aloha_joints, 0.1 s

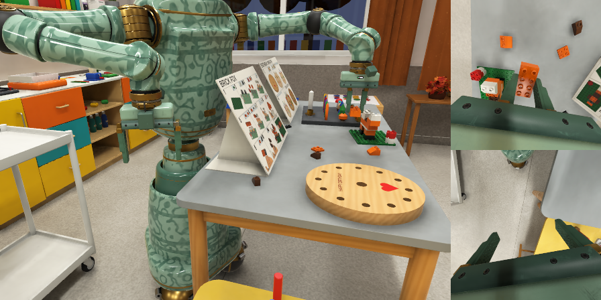R joints 111 91 -118 132 -129 92 -123, 334 -388 851, -1 0 -100, 68 74 0, 110. L joints 108 39 -112 81 -108 88 -51, 577 263 879, 0 0 -100, -91 -42 0, 30. Torso joints 263. Base. Camera 896 -775 1110, -61 71 -35, 76 65 -1
[1.883, 0.685, -1.951, 1.416, -1.877, 1.541, -0.895, 0.28, 1.936, 1.590, -2.060, 2.299, -2.256, 1.605, -2.142, 1.00, 0.263, 0.000, 0.000, 0.000]

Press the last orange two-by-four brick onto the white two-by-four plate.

[1.893, 0.734, -1.939, 1.405, -1.887, 1.572, -0.687, 0.18, 1.936, 1.590, -2.060, 2.299, -2.256, 1.606, -2.143, 1.00, 0.263, 0.000, 0.000, 0.000]
